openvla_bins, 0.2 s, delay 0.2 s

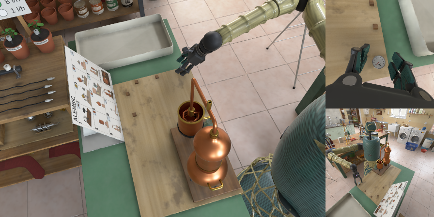R 96 -215 1371, -54 37 76, 13 -85 51, 62. Camera 1903, -6 -52 -85

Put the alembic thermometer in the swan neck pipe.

128 128 128 127 129 127 49
